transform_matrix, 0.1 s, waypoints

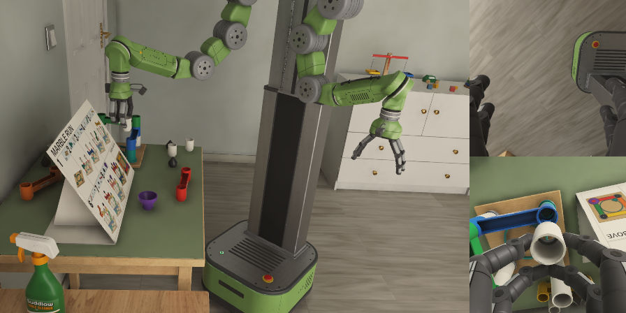R 517 -351 163, 0 1 -100, 84 54 0, 26, tips 19 -20 146, 18 22 146, -18 5 140, -18 -4 140. L 122 446 164, 0 0 -100, 0 -100 0, 126, tips 18 74 147, 18 -74 147, -18 -74 147, -18 74 147. Base. Camera 1406 772 688, -75 -52 -41, -60 79 9
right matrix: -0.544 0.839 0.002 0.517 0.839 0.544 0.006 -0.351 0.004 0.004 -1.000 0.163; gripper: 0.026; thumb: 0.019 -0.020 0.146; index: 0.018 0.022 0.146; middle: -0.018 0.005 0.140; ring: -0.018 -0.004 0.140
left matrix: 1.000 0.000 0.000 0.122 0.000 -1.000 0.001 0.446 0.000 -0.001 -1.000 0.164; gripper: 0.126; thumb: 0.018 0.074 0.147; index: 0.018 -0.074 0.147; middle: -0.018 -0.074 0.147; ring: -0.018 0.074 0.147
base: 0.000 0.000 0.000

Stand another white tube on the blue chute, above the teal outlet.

right matrix: -0.544 0.839 0.002 0.516 0.839 0.544 0.005 -0.349 0.003 0.004 -1.000 0.161; gripper: 0.011; thumb: 0.019 0.012 0.129; index: 0.019 -0.023 0.119; middle: -0.018 -0.020 0.124; ring: -0.018 0.022 0.122
left matrix: 1.000 0.000 0.001 0.122 0.000 -1.000 0.001 0.446 0.001 -0.001 -1.000 0.164
base: 0.000 0.000 0.001
